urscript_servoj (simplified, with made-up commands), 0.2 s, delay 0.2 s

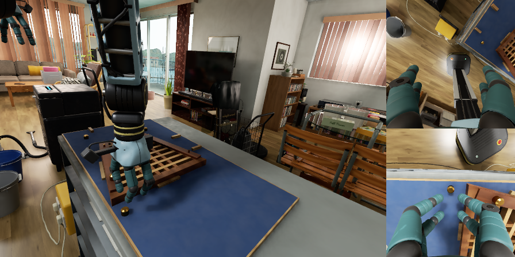R joints 17 126 -83 134 -106 23 142, 149 -461 76, 0 0 -100, 52 86 0, 25, tips 19 -20 131, 19 21 131, -19 20 131, -19 -21 131. L joints 118 47 -93 115 -65 98 -21, 385 144 378, 0 0 -100, 0 -100 0, 112, tips 19 66 131, 19 -66 131, -19 -66 131, -19 66 131. Torso joints 818. Base. Camera -172 -666 372, 91 21 -35, 25 -97 8
right: servoj([0.2965, 2.1964, -1.4544, 2.3350, -1.8437, 0.4077, 2.4840])
right: rq_move(198)
right: set_thumb([0.019, -0.020, 0.131])
right: set_index([0.019, 0.021, 0.131])
right: set_middle([-0.019, 0.020, 0.131])
right: set_ring([-0.019, -0.021, 0.131])
left: servoj([2.0677, 0.8132, -1.6192, 2.0025, -1.1283, 1.7105, -0.3587])
left: rq_move(0)
left: set_thumb([0.019, 0.066, 0.131])
left: set_index([0.019, -0.066, 0.131])
left: set_middle([-0.019, -0.066, 0.131])
left: set_ring([-0.019, 0.066, 0.131])
set_torso([0.818])
set_base([0.000, 0.000, 0.0000])

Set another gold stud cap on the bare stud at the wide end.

right: servoj([0.3268, 2.0584, -1.5170, 2.2564, -2.0185, 0.4194, 2.6248])
right: set_index([0.019, 0.021, 0.132])
right: set_ring([-0.019, -0.020, 0.131])
set_base([0.000, 0.000, 0.0004])
